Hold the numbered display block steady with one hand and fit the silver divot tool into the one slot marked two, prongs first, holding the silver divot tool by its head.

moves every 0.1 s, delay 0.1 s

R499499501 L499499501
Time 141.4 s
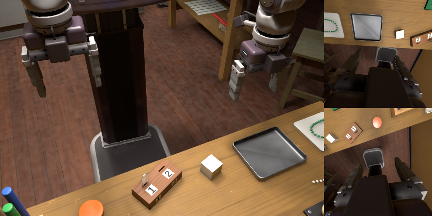C544 R453589357500600500405500470094e434481401 L551609376500600500405500469094e533496415

R501500501 L498500500499501500500
R503501500500499500500 L495500499498503499500
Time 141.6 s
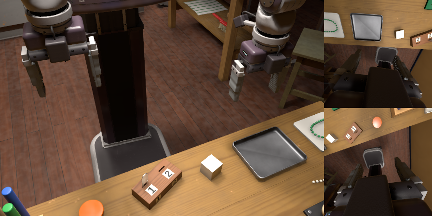C544 R454589357500600500405500470094e435481401 L551609376500600499405500470094e533496415

R506502498500498500500 L490502497496507498500
R508504496500497500500 L485505496494511497500
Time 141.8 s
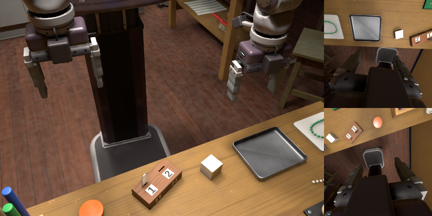C544 R455590357500600500405500468094e436482401 L549610375501600497403500475094e531496415

R511506495500495500500 L482508495493513497500
R515509494499494499497 L481509494493514496500
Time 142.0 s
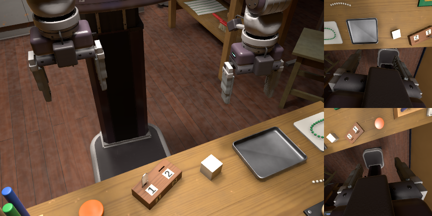C544 R458591356500600500406500465094e437484399 L545612374503600491401502484094e529496415

R518512493499494499500 L480510494492515496500
R519514491500493500493 L480511494492515496500
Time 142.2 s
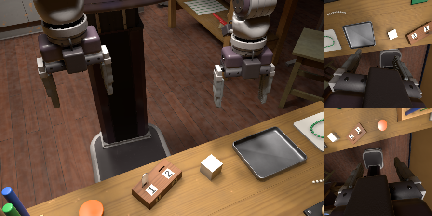C544 R462594354500600500408500460091e440486397 L541614372505599485400505496094e526497414

R520516491500492500500 L480513494492515496500
R519517491499492499494 L480514494491515496500
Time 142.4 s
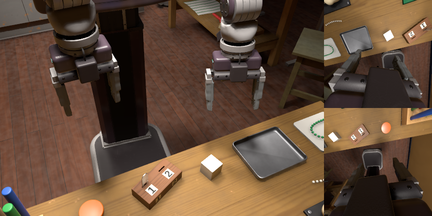C544 R466598352500600500411500455084e443490394 L536617370506598479401508507094e524498412

R518518492499493499500 L481513495491515495500
R518519493500493500494 L480514495491514495500
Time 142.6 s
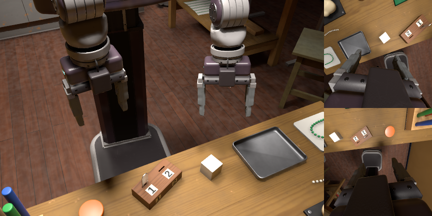C544 R470602350500600500413500450078e446495392 L533620369507596472402513518094e522500411

R517519493500492500500 L480515495491514495500
R517519493499492499494 L482515494491514495500
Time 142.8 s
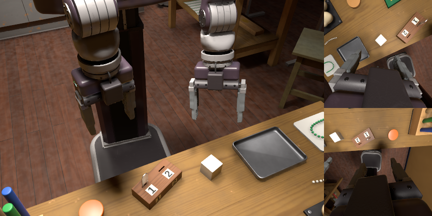C544 R474606348499600501417500445072e449499389 L528624368508593465405518527094e519504409

R516520493499492499500 L482514494490513497500
R516521493499492500494 L482514494490512500500
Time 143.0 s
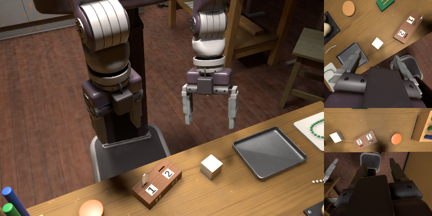C544 R478611346500600500420500440066e452504387 L525627366507590457409523535094e518508408

R515522494499492500500 L483514495490510504500
R514522495500492499495 L484513495491508509500
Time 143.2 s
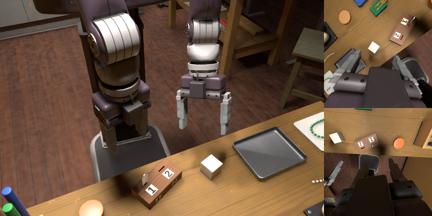C544 R482616345499600500424500435060e455510386 L521631365501587451412524541094e518512406

R512521495500493499500 L484512496493507513500
R510520495499494499497 L484511496494507515500
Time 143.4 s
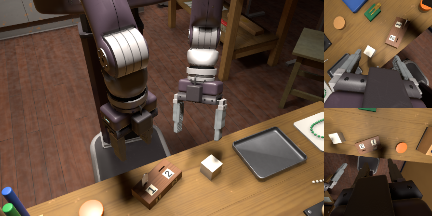C544 R485621343500600501428500431055e457515384 L517634363491584446412519544094e520516405

R508519497499494499500 L485511497495508516500
R507517498499494500500 L485511498497509516500
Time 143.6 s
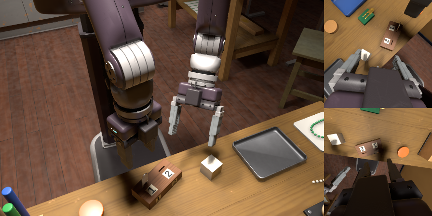C544 R486626342500600500431500427052e458520383 L514636362478580444413511549094e524521404

R505515498499496500500 L486511498498510514500
R503513499 L488510498499510512500
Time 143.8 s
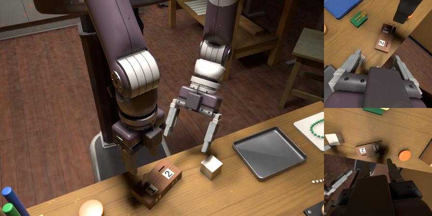C544 R488629342500600500434500425052e459523383 L511639362466576445417503555094e528526403

R501510500 L490510498500509508500
R500508500 L492510498499508505500
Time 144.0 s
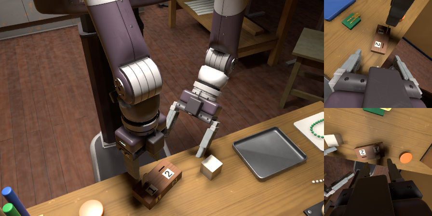C544 R488632342500600500434500425052e460526382 L509642361457574448421497561094e530530402

R500506500 L493509497498505502500
R499504501 L495508497497503500500
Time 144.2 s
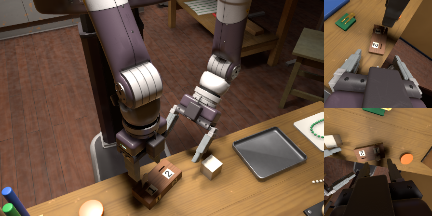C544 R489634341500600500434500425052e460527382 L507644360453572449424497565094e530534402

R499502501 L497506498497501499500
L498504499498500499500
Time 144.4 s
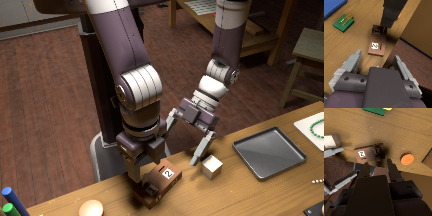C544 R489634341500600500434500425052e460528382 L507645359453571447424499566094e530536401

L498502499
L499500500499500500500
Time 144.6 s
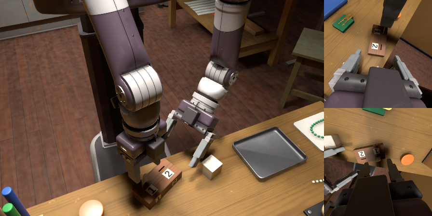C544 R489634341500600500434500425052e460528382 L506646359454571447424500566094e530537401

hold
hold
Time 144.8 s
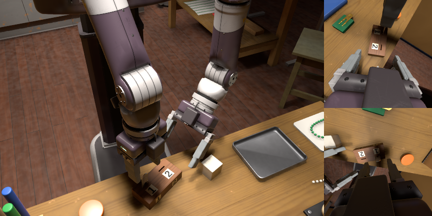C544 R489634341500600500434500425052e460528382 L506646359453571447424500566094e530537401

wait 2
L499498501
R499498502 L498498501
hold
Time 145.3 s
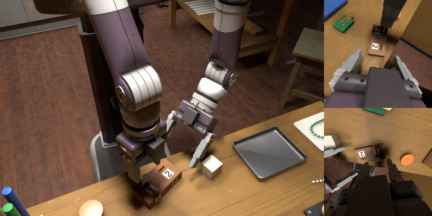C544 R489634341500600500434500425052e460527382 L506646359453571447424500566094e530537401

hold
hold
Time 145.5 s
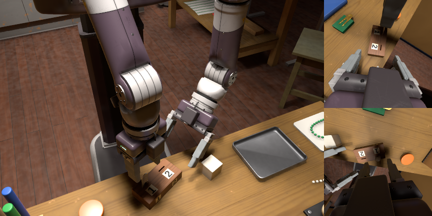C544 R488634342500600499434500425052e460527382 L506646359453571447424500566094e529537401

R499501501 L499502500
R499504501500499500500 L497507498
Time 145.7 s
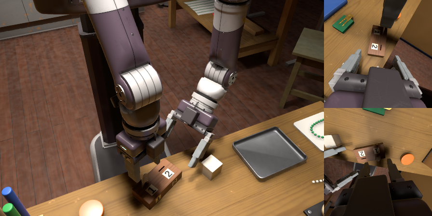C544 R488634342500600500434500425052e460528382 L506646359453571447424500566094e529537401

R500509501 L495512494
R500514501501500500492 L493516491500500500494
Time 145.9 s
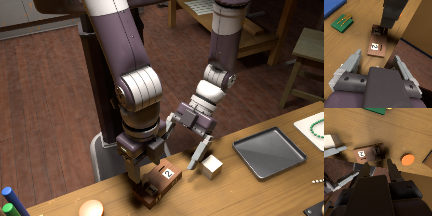C544 R489636342500600500434500425052e460529382 L505649357453571447425500566094e528540401

R499516502 L492515491
R499514501500500499494 L493511493500500499500
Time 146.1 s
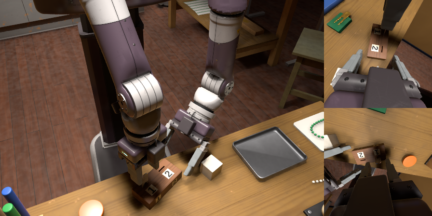C544 R489640342500600501434500425044e460533381 L503653355453570447425500566088e527544400

R500511501 L495507496
R499509502 L496504497500500500482
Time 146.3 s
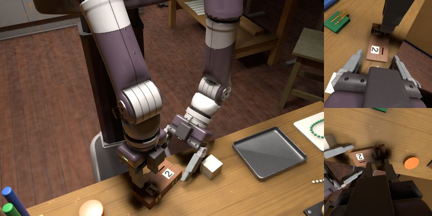C544 R489643342500600501434501425038e460535381 L502655354454571447425500566088e525546400

R499506501
R500504500
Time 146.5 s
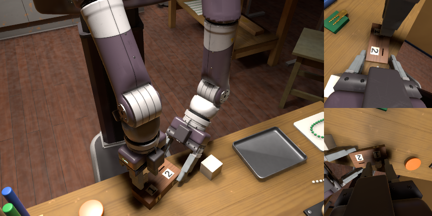C544 R488645342500600501434501425038e460537381 L502655353453571447425500566070e525547399

hold
R499500502499500500497
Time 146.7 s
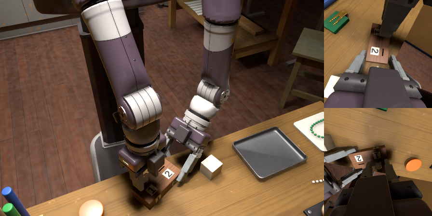C544 R489645342500600501434501425038e460538381 L502655353453571447425500566070e525547399

R499499502 L499499501500500500460
L499499501500500500460
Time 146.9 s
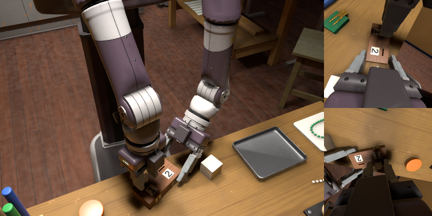C544 R489646342500600500434500425035e461537381 L502655353453571447425500566060e525547399

L500499501500500500490
L500499501500500500490
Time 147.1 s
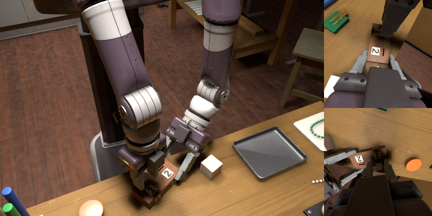C544 R489645342500600500434500425035e461537381 L502655353453571447425500566060e525547399

L499499501500500500490
hold
hold
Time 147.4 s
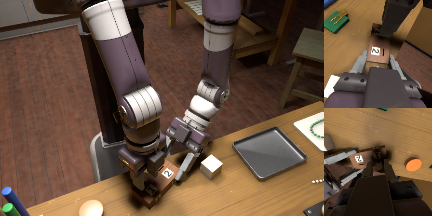C544 R489645342500600500434500425035e461537381 L502655353453571447425500566060e525547399

hold
hold
R499499500500500500493
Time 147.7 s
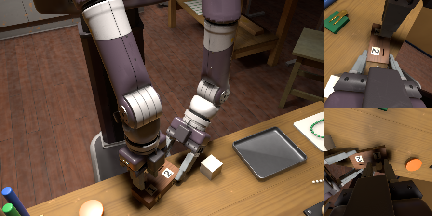C544 R489645342500600500434500425035e461537381 L502655353453571447425500566060e525547399

hold
hold
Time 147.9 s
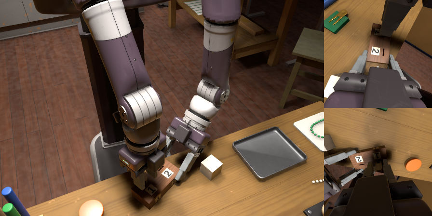C544 R489645342500600500434500425028e461538381 L502655353453571447425500566060e525547399

R499499501
R499499501500500500472
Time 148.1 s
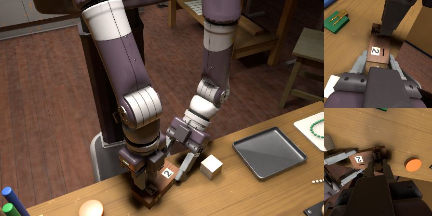C544 R489645342500600500434500425028e461537381 L502655353453571447425500566060e525547399

hold
hold
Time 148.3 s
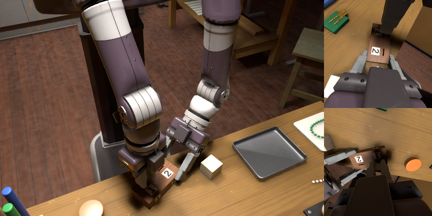C544 R489645342500600500434500425019e461538381 L502655353453571447425500566060e525547399

hold
R499497501
R499495501
R499490501
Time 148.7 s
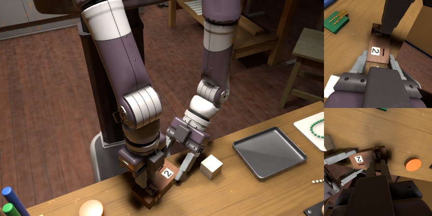C544 R488645342500600500434500425019e460537381 L502655353453571447425500566060e525547399

R499483501
R502479504
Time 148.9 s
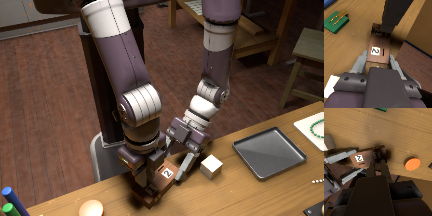C544 R488642342500600500434500425019e460533381 L502655353453571447425500566060e525547399

R506478508
R511482515 L500499501
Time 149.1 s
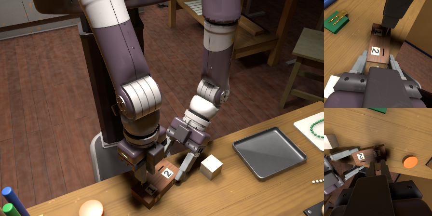C544 R489638343500600500434500425019e461529383 L502655353453571447425500566060e525547399

R517490521
R519499522
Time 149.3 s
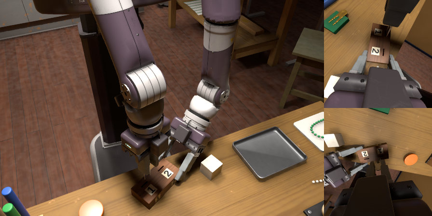C544 R492634346500600500434500425019e463526385 L502655353453571447425500566060e525547399

R516505519
R509507513
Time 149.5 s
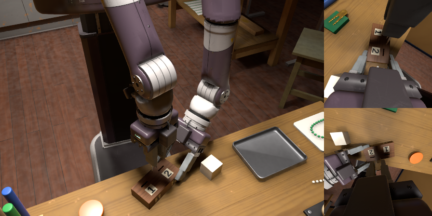C544 R497635351500600500434500425019e466527387 L502655353453571447425500566060e525547399

R503506506
R500504502
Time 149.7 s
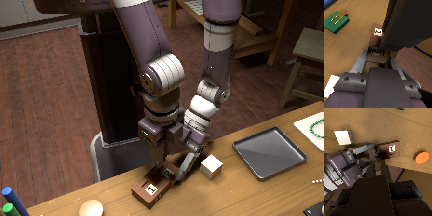C544 R498637353500600500434500425019e467528388 L502655353453571447425500566060e525547399

R499502500
R499501500
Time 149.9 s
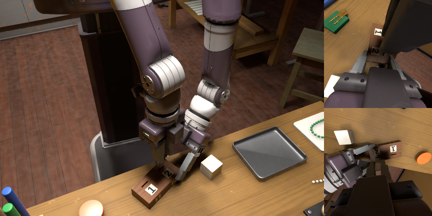C544 R498638353500600500434500425019e467529388 L502655353453571447425500566060e525547399

hold
R499500501
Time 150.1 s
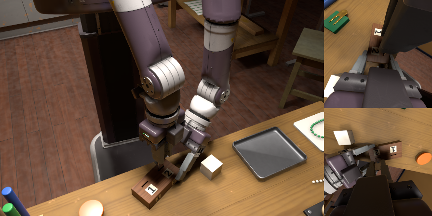C544 R498638353500600500434500425019e467529388 L502655353453571447425500566060e525547399

hold
R499499501
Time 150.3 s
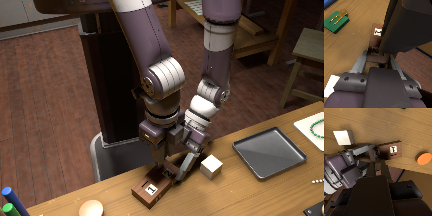C544 R498638353500600500434500425019e467529388 L502655353453571447425500566060e525547399

hold
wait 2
R500500501
